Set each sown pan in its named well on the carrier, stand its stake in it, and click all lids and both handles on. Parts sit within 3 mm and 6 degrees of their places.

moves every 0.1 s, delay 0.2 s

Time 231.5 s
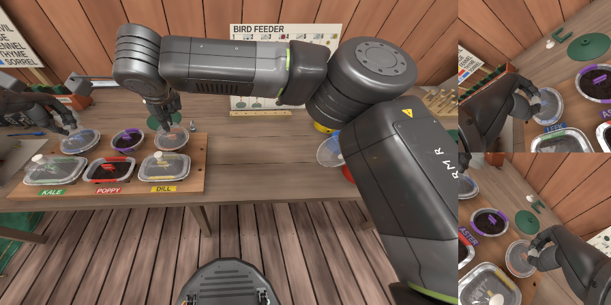C551 R455577336499600500472500596010t515535624i524559625m506560625r490542556l478542551e542532305 L384579334503600502516502401009t513465623i524440625m506440625r490457556l478458551e362552237

R501506500 L501492499e500495500
R501506499t501521492i498488496m500490496r500501500 L502491499
hold
hold
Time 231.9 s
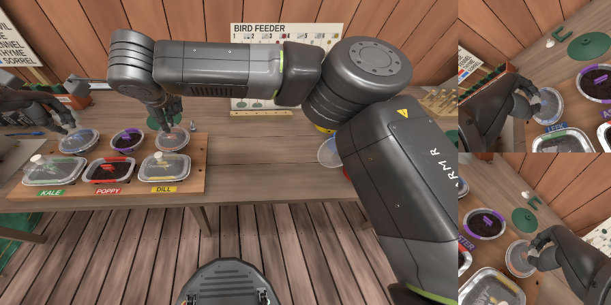C551 R455578335499600500477500597010t515535624i524559625m506560625r490542556l478542551e541533304 L384578333503600501516501401009t514464624i524440625m506440625r490457556l478458551e363550236

R501501498
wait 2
R501504498
R501508498 Lt502481493
R501512498 L501500499500501501500
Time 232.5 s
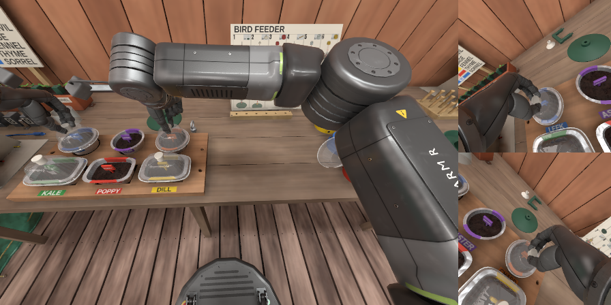C551 R455579336499600500477499597009t515535624i525559626m506560625r490543556l478542551e541533304 L384577333503600501516501401009t514464624i524440625m506440625r490457556l478458551e363550236

R501515499 L500503499501502501500
R501515499t502521492i497490496m499490495 L500504499501503500500
R501515498499500499500 L500504500
L501502500500502500500
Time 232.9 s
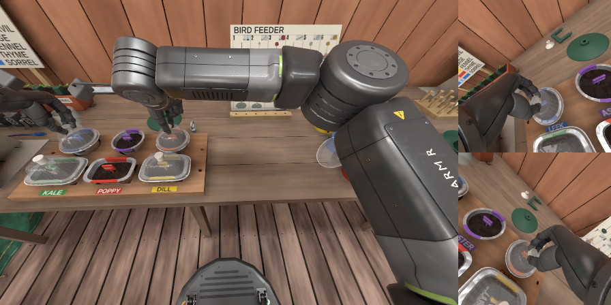C551 R455579336498600501477498597009t515535624i525559626m506560625r490543556l478542551e541534305 L384578334502600502514502401009t514464624i524440625m505440625r490457556l478458551e362551237

L501500501
hold
hold
hold
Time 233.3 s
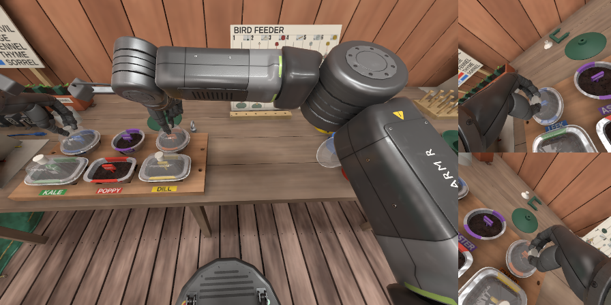C551 R455579336498600501477499597010t514536624i524560625m505560625r490543556l478542551e541534305 L384579334502600502512502401009t514464624i524440625m505440625r490457556l478458551e362551236

hold
L500499502
hold
hold
L501499501
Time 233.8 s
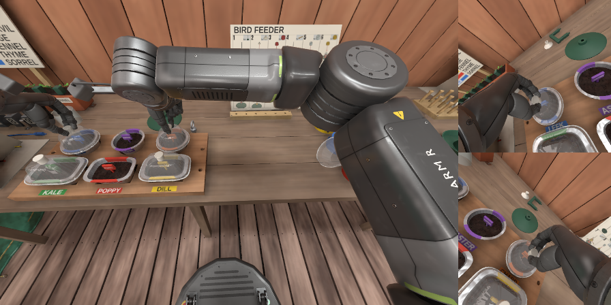C551 R455579336498600501477499597010t515536624i524560625m505560625r490543556l478542551e541534305 L384579334503600502512502401009t514464624i524440625m505440625r490457556l478458551e362551236

hold
hold
hold
L501499501t501486495i499508497m500507497
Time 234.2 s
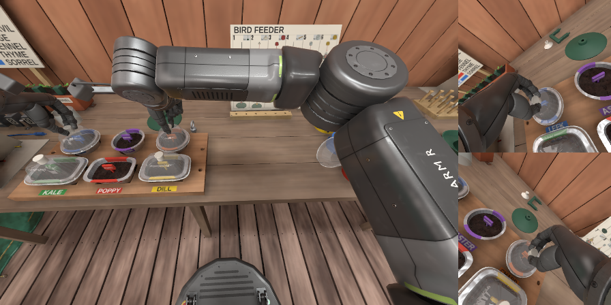C551 R455579336498600501477499597010t515536624i524560625m505560625r490543556l478542551e541534305 L384579334502600502512502401009t514464624i524440625m505440625r490457556l478458551e362551237

Lt500495498i500503499m500502499
Lt500501500i500499500m500499500
Lt500501500i499498500m500499500
Lt500502500i499498500m500498500
